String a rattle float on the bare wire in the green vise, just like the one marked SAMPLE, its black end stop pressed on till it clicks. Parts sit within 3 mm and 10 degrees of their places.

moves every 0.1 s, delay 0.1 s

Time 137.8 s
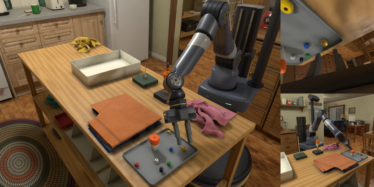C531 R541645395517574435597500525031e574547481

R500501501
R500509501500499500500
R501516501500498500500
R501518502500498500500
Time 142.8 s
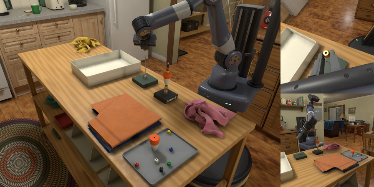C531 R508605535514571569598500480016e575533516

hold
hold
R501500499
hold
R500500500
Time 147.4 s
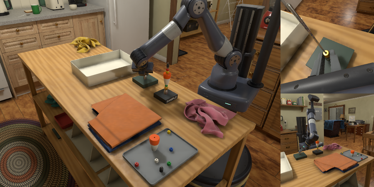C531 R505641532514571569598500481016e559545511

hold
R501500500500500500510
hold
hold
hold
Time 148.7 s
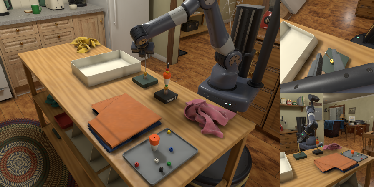C531 R505610531513572569598500482026e572535514

R503472467498491500500
R504490455498488501500
R505503449497486500500
R505510447497485500500
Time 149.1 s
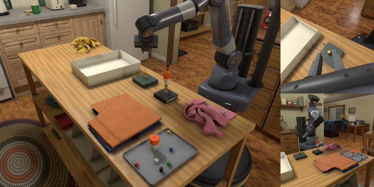C531 R507603513501574567600500499026e578533509

R505512448496485500500
R505513447496484500500
R504512448496483499500
R505512448495482499500
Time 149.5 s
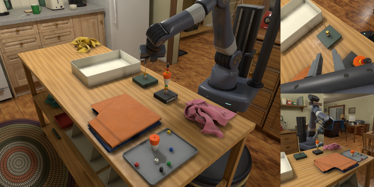C531 R509609490486577562597500523026e581533501

R505512449495482499500
R504512450496482498500
R504512450496482498500
R505511451495482498500
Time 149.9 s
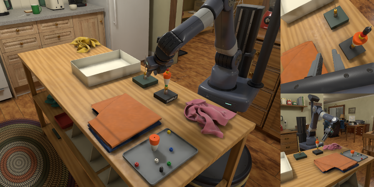C531 R512614468472581552588500548026e583535493

R505511451495482498500
R505511451496482498500
R505511450497482497500
R505511450497482497500
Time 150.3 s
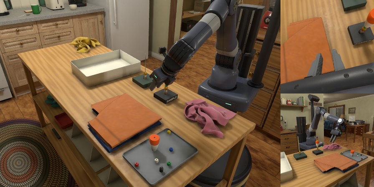C531 R514619446463585538571499570026e584539485

R506512450496482497500
R506511449496482497500
R506511449497482497500
R507512447498482496500
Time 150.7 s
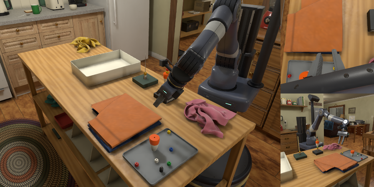C531 R517624423458588524550500587026e584545476

R507512448498483496500
R507512448497483497500
R507513448498484497500
R506516448498485497500
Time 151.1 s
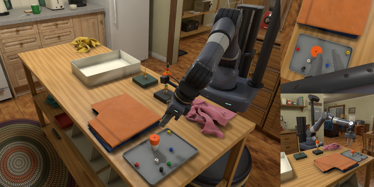C531 R521630399459590512526499597026e583556465

R506520452498486497500
R506524457499487497500
R505527467499490498500
R502527483499495499500
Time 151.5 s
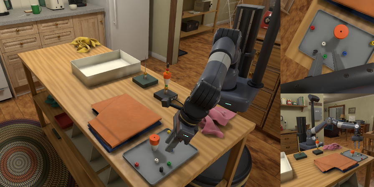C531 R523640380461592504508499600026e582572454

R501518495499498499500
R500507500
hold
R500499501
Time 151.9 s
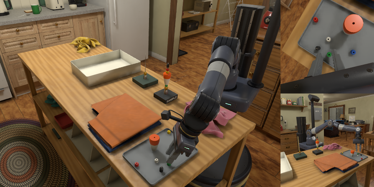C531 R524645379462593502506500600026e581575453

hold
hold
hold
R499499502
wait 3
R500499501500500500496
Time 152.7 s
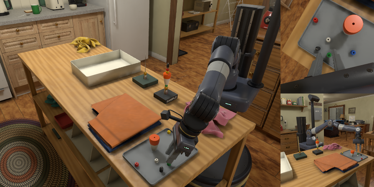C531 R523645379462593502506500600026e581575453

hold
R500504502
R500513502
R500518502
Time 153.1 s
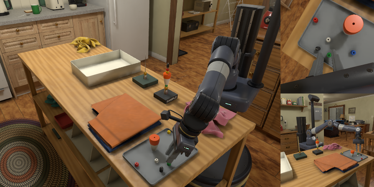C531 R523647379462593502506500600022e581576452

R500517502
R500512501
hold
hold
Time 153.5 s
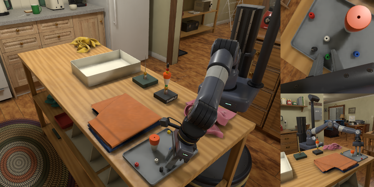C531 R523653379462593502506500600022e581578452

hold
R500499501500500500487
hold
hold
hold
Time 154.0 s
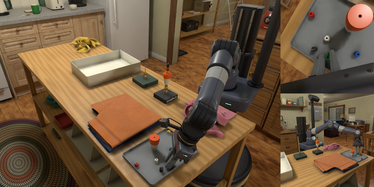C531 R523653379462592503506500600014e581578452

hold
R501499502500500500495
R500492502
R500479502
R499468510
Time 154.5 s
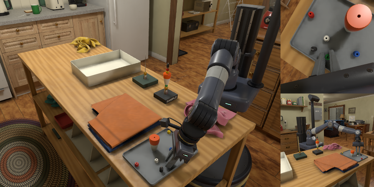C531 R523651379462592503506500600014e581576452

R498462523500502500500
R496463536500504500500
R496471546500505500500
R495478552500505500500
